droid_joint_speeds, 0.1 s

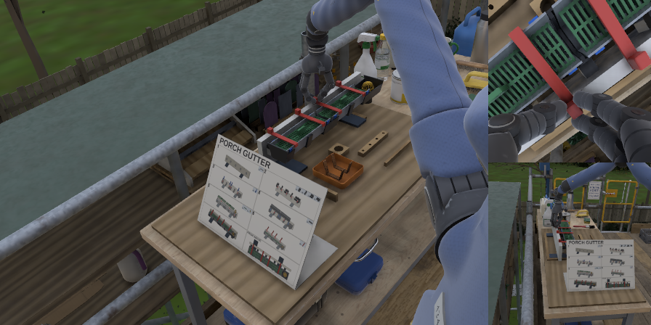R joints -13 125 -60 72 -16 51 86, 326 -1120 174, 4 2 -100, 99 15 4, 5, tips 0 -14 175, 15 14 177, -15 13 177. Torso joints 691. Base. Camera 348 389 1050, 15 -78 -61, -99 -9 -13

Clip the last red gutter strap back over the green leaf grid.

[-0.01, -0.01, 0.02, 0.00, 0.00, -0.01, 0.00, 1.00, 0.000, -0.138, 0.069, 0.000, 0.097, 0.047, 0.000, 0.106, 0.051, 0.001, 0.000, 0.000, 0.00]
